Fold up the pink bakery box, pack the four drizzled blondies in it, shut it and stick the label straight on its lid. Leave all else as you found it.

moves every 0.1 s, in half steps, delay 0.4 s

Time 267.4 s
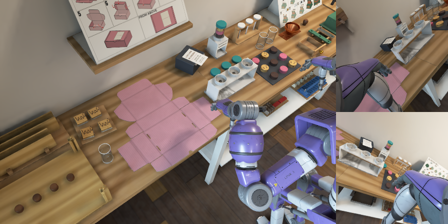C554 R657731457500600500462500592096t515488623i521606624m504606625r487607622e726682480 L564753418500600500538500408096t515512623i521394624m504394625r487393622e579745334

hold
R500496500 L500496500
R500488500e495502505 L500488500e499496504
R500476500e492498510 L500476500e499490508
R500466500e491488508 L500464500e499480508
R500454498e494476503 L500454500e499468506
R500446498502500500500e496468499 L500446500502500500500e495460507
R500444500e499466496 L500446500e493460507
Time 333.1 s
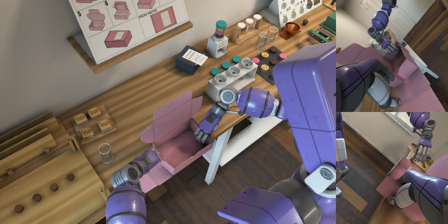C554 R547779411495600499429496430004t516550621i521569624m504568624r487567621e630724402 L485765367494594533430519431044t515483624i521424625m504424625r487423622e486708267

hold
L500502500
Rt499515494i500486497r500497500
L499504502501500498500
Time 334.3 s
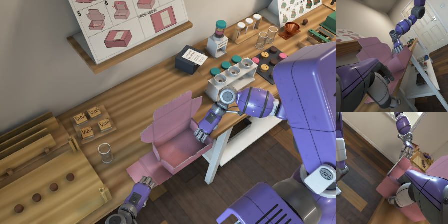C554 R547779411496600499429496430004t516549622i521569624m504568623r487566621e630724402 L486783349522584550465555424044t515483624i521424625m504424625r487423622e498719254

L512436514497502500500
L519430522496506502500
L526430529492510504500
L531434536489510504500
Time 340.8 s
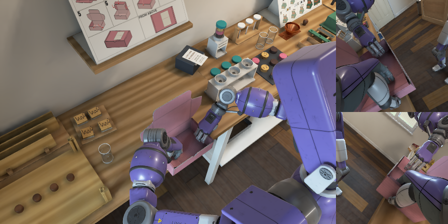C554 R547780411496600499429496429004t515549623i521568624m504567624r488565620e630724402 L507773380482597486424477439044t515483624i521424626m505423625r487423622e488712301

L498508496508508489500i499501500m499501500
L498506499505506494500m500501499
hold
Ri500487497r501492497 Li500502499
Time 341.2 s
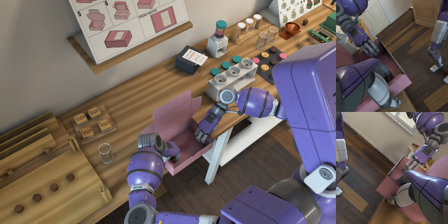C554 R547780411496600499429496429004t515549623i521568624m504567624r488565620e630724402 L505777378487599491417484446045t515483624i521423626m504423626r487423622e489713300

hold
Lt500498501i501501500m500503500r500503500
L498500499t500495500i501500500m500505500r500505500
Li500499500m500502500r500505500
L496500499t500495500m500500499r500505500
L496498499t500496500m500499499r500505500
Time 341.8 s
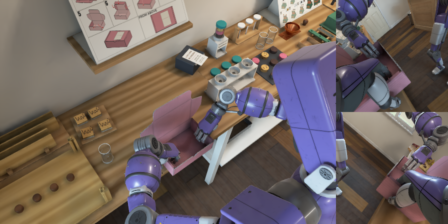C554 R547780411496600499429496429004t515549623i521568624m504567624r488565620e630724402 L505778377491599495415490449044t515483624i520423625m504424625r487423622e489715299

L496498499r500501500e496492499
Lt500496500
L497500498t500496500r500500499
L497500498
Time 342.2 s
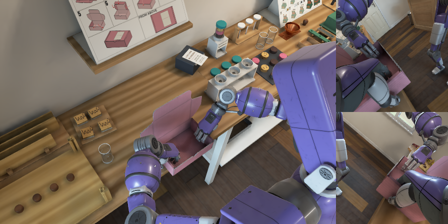C554 R547780411496600499429496429004t515549623i521568624m504567624r488565620e630724402 L504778377491599495415489449040t515478624i521422625m504424626r487428622e489714299

L495500496t500496500i501500500m501500500
Lr500501500
L496498499t500497500r501500500
L496498499t499497500
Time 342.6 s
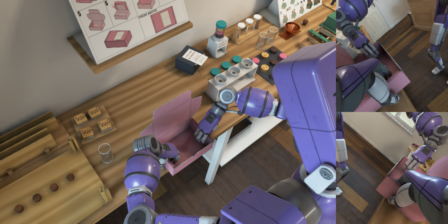C554 R547780411496600499429496429004t515549623i521569624m504567624r488565620e630724402 L504778377491599495415489449036t515474624i521421625m504423625r487428622e488713298

Li499500500r500501500
L497500498t500497500m499500500r500501500
Lt500497500r500501500
L498500499t500497500
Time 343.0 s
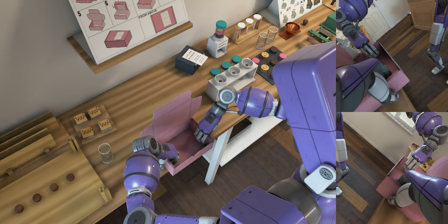C554 R547780411496600499429496429004t515549623i521568624m504567624r488565620e630724402 L503778377491599495415489449034t516470624i521420625m504422625r487427622e488713298

Lt500497500i501500500
L500498500t500497500
Lt500497500
Lt500497500
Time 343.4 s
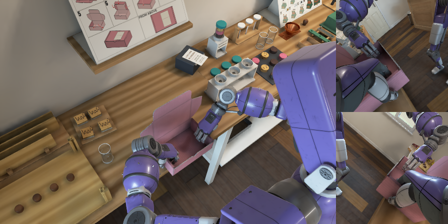C554 R547780411496600499429496429004t515549623i521569624m504567624r488565620e630724402 L503777376491599495415489449031t515466624i521419625m504421625r488425622e488713298

Lt500497500i499500500
L499498502t500497500
Lt500497500
Lt500497500
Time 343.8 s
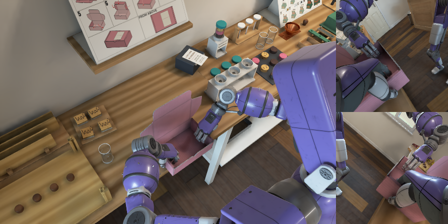C554 R547780411496600499429496429004t515549623i521568624m504567624r488565620e630724402 L503777376491599495415489449028t515463624i522419625m504421625r488425622e488713298

Lt500494497i500505500m501503499r500501499
Lt502479490i500514499m501508499r500502499
L500500500t505466480i500522496m501512497r500505499
Lt505465479i500522496m500512497r500506499
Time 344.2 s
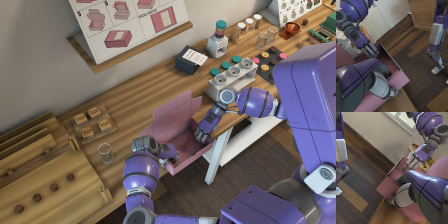C554 R547780411496600499429496429004t515549623i521568624m504567624r488565620e630724402 L503777376491599495415489449026t515460625i521418625m504421625r488425622e488713298

Lt505465479i500522495m500512497r500506499
L502498501r500504499
Lt505467480i499518496m500508498r500499500
Ri500488497m500497500 Lt505469481i499517496m500508498r500503500
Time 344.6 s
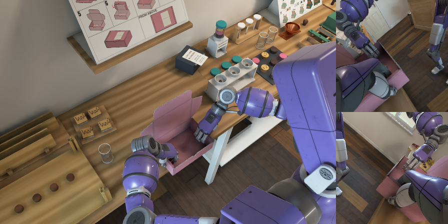C554 R547780411496600499429496429004t515549623i521568624m504567624r488564620e630724402 L503776376491599495415489449019t516457623i521422625m504423625r488427621e488713298

Lt505472483i499516496r500504500
hold
Lt505471482m500506498r500499500
Lr500496501
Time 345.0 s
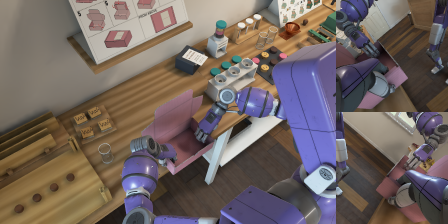C554 R547780411496600499429497429004t516548623i521568624m504566624r488564620e630724402 L502776376490599495415489449004t516450621i521430624m504431623r488430621e487712297

Lt505471482
Lt505473484i499515495r500501500
L506502505502500497500t504477487i499513497m500504499
L505506504505500494500t504479489i499511497m500503499
L503508502505500494500t503481490i500510498r500499500
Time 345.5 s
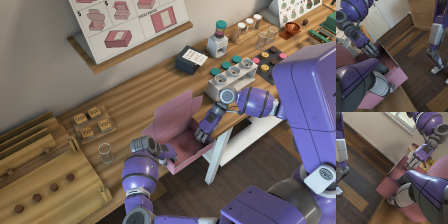C554 R547780411496600499429497429004t516548623i521568624m504567625r488564620e630724402 L502776376490599495415489449004t515450621i521430624m504431624r488431621e487712297

L503508502505500494500t503481491i500509498r500498500
L503508502505500494500t503483491m500502499
L502510501505502494500t503483492i499508498r500501500
L502512501505502494500t503484492r500502500
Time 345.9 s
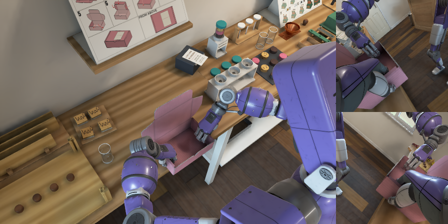C554 R548780411496600499429497429004t516548623i521568624m504567625r488564620e630724402 L502776376492600495415491448004t515450621i521430624m504431624r488432621e488713296

L502514501505500494500t503485493
L500518500505500494500t503486493r500499500
L500518500504500495500i500508498r500498500
hold
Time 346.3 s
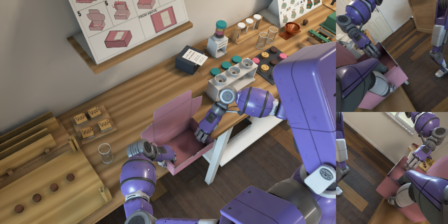C554 R547780411496600499429497429004t516548623i521568624m504567625r488564620e630724402 L502778375497600500414497448004t515450622i521430625m504431624r488430621e488714295

Lt502487494r500501500
L502514501r500502500
Lt502488494
R500512500 L502512501r500499500
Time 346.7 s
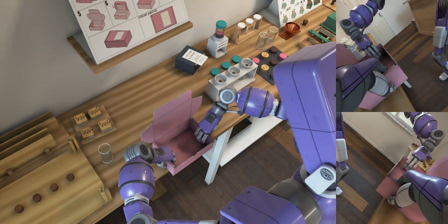C554 R548780411496600499429497429004t516548623i521568624m504567625r488564620e630724402 L502779375502600504414503448004t516449621i520430624m504431623r488431621e489715294

R496504505 L498504503
R492498511 L491496508
R483496522 L483496520t501487495i500510498m500504500r500503500
R478498529t501520491m500496498 L477496528
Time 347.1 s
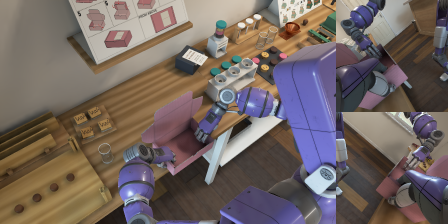C554 R548780411496600499429497429004t516548623i521568624m504567625r488564620e630724402 L502779375502600504415504448004t516449621i521430624m504431623r488432621e489715294

R476498532 L476498529
R477500530 L476500529t501487494i500512497m501505498
R482504524 L482506524
R488508516 L488508516
